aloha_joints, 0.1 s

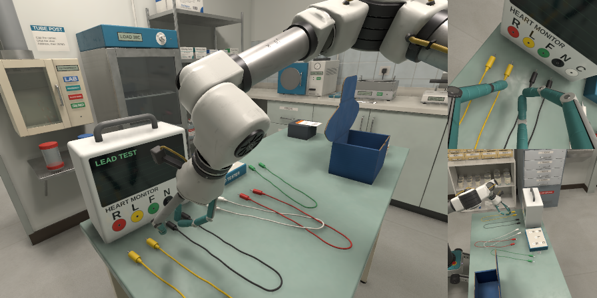R joints 130 18 -116 103 -101 65 -3, 640 21 72, 56 0 -83, 2 -100 2, 20, tips 0 -36 200, 6 3 200, -6 3 200. Torso joints 218. Base. Camera 291 231 387, 65 -67 -36, -73 -68 -4
[2.265, 0.318, -2.023, 1.795, -1.769, 1.132, -0.054, 0.11, 0.000, -0.036, 0.200, 0.006, 0.003, 0.200, -0.006, 0.003, 0.200, 0.218, 0.000, 0.000, 0.000]

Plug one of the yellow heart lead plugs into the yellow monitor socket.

[2.199, 0.234, -2.020, 1.655, -1.693, 1.132, -0.257, 0.11, 0.000, -0.036, 0.200, 0.005, 0.003, 0.200, -0.005, 0.003, 0.200, 0.218, 0.000, 0.000, 0.000]
